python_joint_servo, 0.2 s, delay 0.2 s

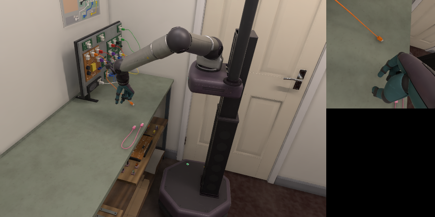R joints -64 72 -57 95 -129 -52 -70, 514 152 969, 29 27 -92, -37 -85 -37, 13, tips 15 27 125, 15 67 126, 6 44 74, -10 40 66, -21 38 59. Torso joints 866. Base. Camera 120 1258 1667, 11 -84 -53, -98 -17 7
arm.servo_j([-1.118, 1.254, -0.993, 1.661, -2.246, -0.908, -1.229])
arm.gripper.move(0.013)
arm.move_thumb(0.015, 0.027, 0.125)
arm.move_index(0.015, 0.067, 0.126)
arm.move_middle(0.006, 0.044, 0.074)
arm.move_ring(-0.010, 0.040, 0.066)
arm.move_little(-0.021, 0.038, 0.059)
torso.move(0.866)
base.move(0.000, 0.000, 0.000)

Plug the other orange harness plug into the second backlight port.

arm.servo_j([-1.042, 1.419, -1.015, 1.505, -2.454, -1.134, -1.234])
arm.gripper.move(0.014)
arm.move_index(0.015, 0.066, 0.125)
arm.move_ring(-0.010, 0.041, 0.066)
arm.move_little(-0.021, 0.039, 0.059)
